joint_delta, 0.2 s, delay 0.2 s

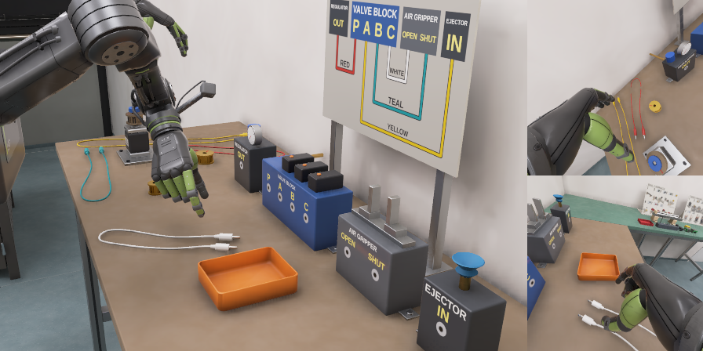R joints 124 19 -128 114 -85 97 14, 438 -197 100, 39 -12 -91, -25 -97 2, 47, tips 13 5 123, 15 89 123, 6 43 74, -10 40 66, -21 39 59. L joints 82 69 -34 107 79 -106 30, 430 375 286, 0 0 -100, -100 0 0, 96, tips 15 12 123, 21 -106 124, 4 -106 125, -13 -107 122, -28 -104 102. Torso joints 380. Base. Camera 302 -1130 508, 24 90 -36, 97 -26 0

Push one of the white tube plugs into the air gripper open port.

R429475474473478476588499t500500500i500500500m500500500r500500500l500500500 L500501500501501500501500
